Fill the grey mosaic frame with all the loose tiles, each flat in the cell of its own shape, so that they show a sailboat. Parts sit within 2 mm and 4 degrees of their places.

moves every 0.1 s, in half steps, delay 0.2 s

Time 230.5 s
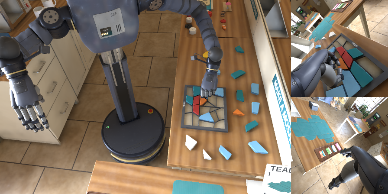C550 R404641360500600500536500407096t515488623i521606624m504606625r487607622l472604602e333637410 L559732444500600500533500594002t518465607i519441608m507457574r490460566l479461560e559666542

L595500439498484501500t498507500
L595500437498484501500i500498500
L595504437498484501500t501502499
L590510442498484499500
L567516457499488498500t501500500
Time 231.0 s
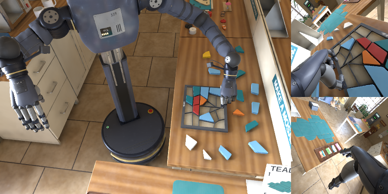C550 R404641360500600500536500407096t515488623i521606624m504606625r487607622l472604602e333637410 L581733430499600499521501598030t515484607i516422608m507457574r490460566l479461560e561672526

L541518474499494498500
L518512489
L506504498499498498500
L501500502
hold
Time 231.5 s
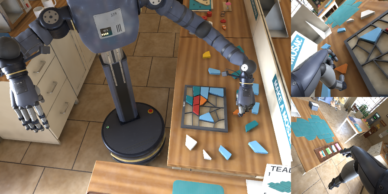C550 R404641360500600500536500407096t515488623i521606624m504606625r487607622l472604602e333637410 L597736419499600498513502599030t516484607i516422607m507457574r490460566l479461560e561675509

L500502500t500497499i500504500
L500512500t500496499i500505500
L499524498t501495499
L499524498t501495500i501505500
L500520500i501505500
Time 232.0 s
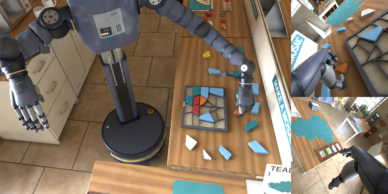C550 R404641360500600500536500407096t515488623i521606624m504606625r487607622l472604602e333637410 L597737420499600498512502599026t516482606i516425608m507457574r490460566l479461560e561676509

Li500505500
L500504500t500499500i500505500
Lt500497500i500505500
Lt500497500i500505500
Lt500500499i500501500
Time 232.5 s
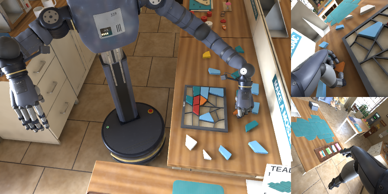C550 R404641360500600500536500407096t515488623i521606624m504606625r487607622l472604602e333637410 L597742419499600498512502599017t517477606i517432608m507457574r490460566l479461560e560677508

Lt500499499i500502499m500500499l500500499
Lt500496498i501504497m500500497r500500497l500500497
Lt500494498i501506497l501500497
Lt500495499m500500497r500500497
Lt500495498i501508497m500500497r500500497l501499497
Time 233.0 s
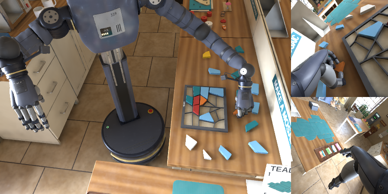C550 R404641360500600500536500407096t515488623i521606624m504606625r487607622l472604602e333637410 L597742419499600498512502599015t517475606i517434608m507457572r490460564l479461558e560677507

L500498500t500495498m500500497r500500497
L500492500m500500497r500500497
L499482502m500500497r500500497l500500498
L484472509502498499500
L463466516503498503500m500500497r500499498l500500498
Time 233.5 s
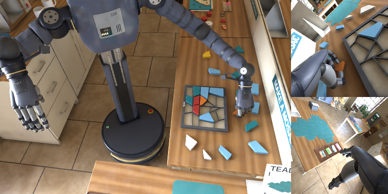C550 R404641360500600500536500407096t515488623i521606624m504606625r487607622l472604602e333637410 L597741419499600498512502599014t517474607i517433608m507457568r491460560l479460554e560677508

L428470532508496506500
L398478544513492509500
L385490550513492509500m500499498r499499499l500499499
L388500547513492509500
L416508535510494508500
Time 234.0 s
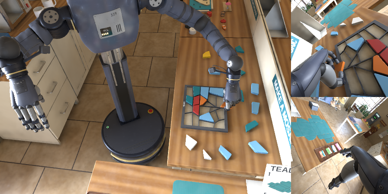C550 R404641360500600500536500407096t515488623i521606624m504606625r487607622l472604602e333637410 L579733428495600505507496600014t517474607i517433608m507457564r491460558l479460552e561673522

L450510522506496507500m500499499r500499499l500499499
L478506510
hold
Lr500498499
hold
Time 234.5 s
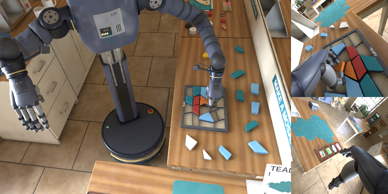C550 R404641360500600500536500407096t515488623i521606624m504606625r487607622l472604602e333637410 L562735435490599511503490599015t518474607i517433608m507455562r490458556l478458551e559672531

L500502500
L500508500499502498500
L500516500498504499500
L500516500
L502514499
L503508497
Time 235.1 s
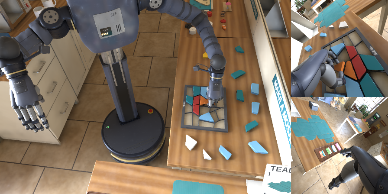C550 R404641360500600500536500407096t515488623i521606624m504606625r487607622l472604602e333637410 L563736435491599510505490599015t518474607i517433608m507455562r490457556l478458551e559673531

L505502496
hold
L502502499
L501502502
hold
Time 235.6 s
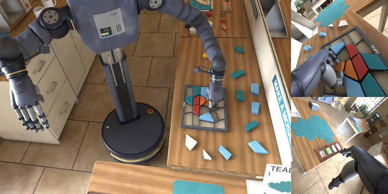C550 R404641360500600500536500407096t515488623i521606624m504606625r487607622l472604602e333637410 L563739434491599510505491599015t517474607i517433608m507455562r490457556l478458551e559674530

hold
L500498500t499497499i501506498
L500496500t500499499i501502499
L500494500t500501500i500499500
L500490500t500503500i500498500
